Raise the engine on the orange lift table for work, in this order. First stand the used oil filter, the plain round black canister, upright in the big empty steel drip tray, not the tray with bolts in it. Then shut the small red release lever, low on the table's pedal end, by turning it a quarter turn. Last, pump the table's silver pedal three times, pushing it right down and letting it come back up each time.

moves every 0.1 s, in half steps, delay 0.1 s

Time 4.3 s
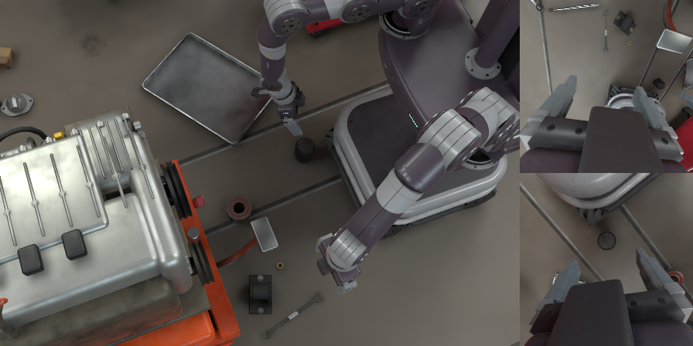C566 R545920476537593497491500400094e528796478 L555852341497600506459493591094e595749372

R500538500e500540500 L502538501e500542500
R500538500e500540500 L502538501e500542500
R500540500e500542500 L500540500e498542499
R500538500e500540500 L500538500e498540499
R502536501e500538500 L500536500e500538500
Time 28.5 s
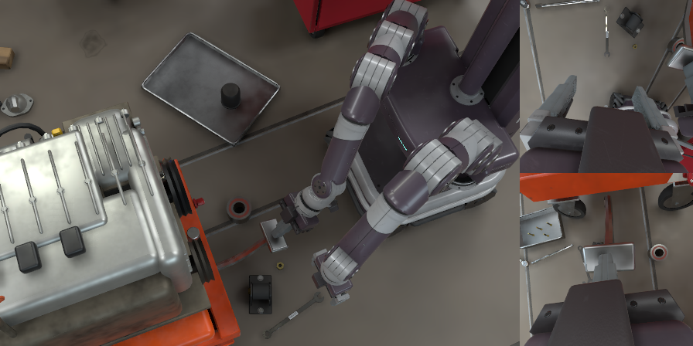C566 R525897377451584475455500589000e575796434 L555880341497600506459493591094e596778372

R523588511504496491500
R513560506503498495500
R501516503501500498500
R492476498499502502500
R478442494497502505500
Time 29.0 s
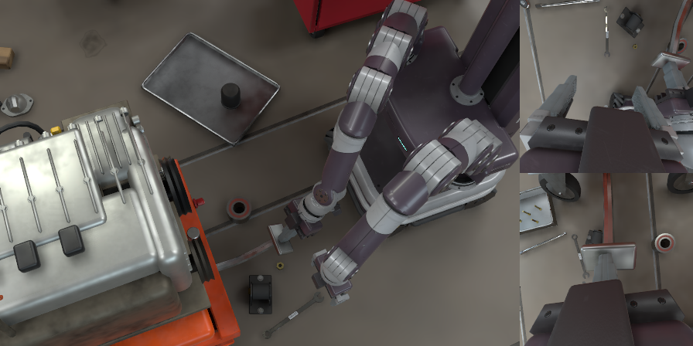C566 R529907378455586477453500588000e575802431 L555880341497600506459493591094e596778372

R467424490496504509500
R453418486493506510500
R448422483493506510500
R454434484496504509500
R469454491497504505500
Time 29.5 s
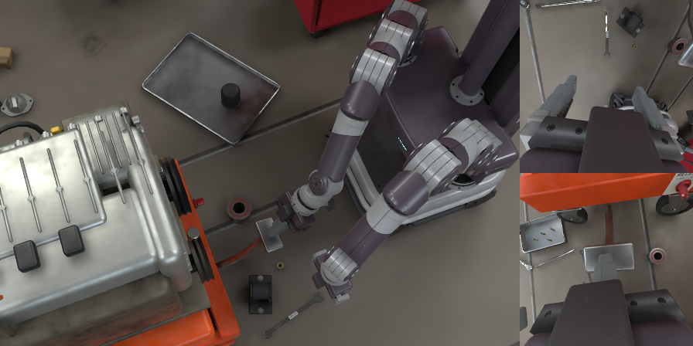C566 R520888375448582475457500590000e575794435 L555880341497600506459493591094e596778372

R494494499499502502500
R516534508501498498500
R536568513503496495500
R547592518505494489500
R543606517506494487500
